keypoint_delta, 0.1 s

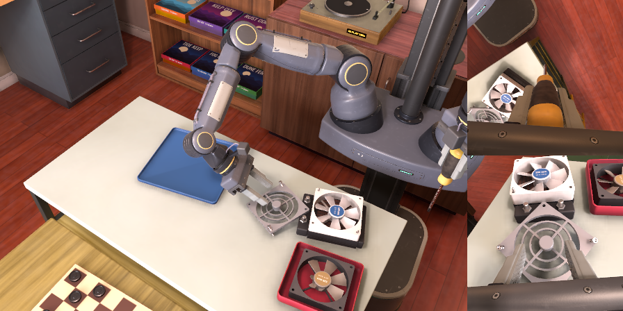R 83 890 733, 76 62 -20, -25 0 -97, 52. L 456 666 617, 0 100 0, 33 0 -94, 31. Base. Camera 963, 0 72 70, 100 0 0

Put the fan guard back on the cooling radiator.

R507507498497500488502500511 L500500500495500514504500487 B500500500
